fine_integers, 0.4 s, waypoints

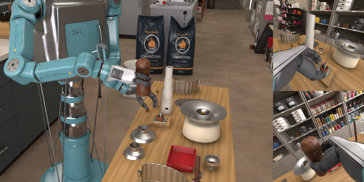R 584 -81 1081, 7 91 -40, 100 -8 0, 38, tips 15 20 124, 21 72 125, 4 74 125. L 457 117 863, 77 -3 -64, -4 -100 0, 36, tips 15 -21 124, 24 -72 125, 7 -72 125. Base. Camera 1335 -908 1490, -64 67 -38, 72 69 2
58403,-8108,108055,-15747,-14627,-10284,3787,1512,2020,12405,2130,7217,12518,407,7398,12523,45743,11680,86290,28238,-546,13276,3605,1504,-2118,12447,2408,-7222,12498,676,-7225,12510,0,0,0

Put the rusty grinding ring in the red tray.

58373,-8127,108109,-15746,-14630,-10286,2280,1812,4020,12005,2031,5985,12244,362,6641,12344,45738,11693,86282,28246,-571,13266,6051,1497,836,12467,1883,-10333,12509,556,-4228,8338,2,-1,0
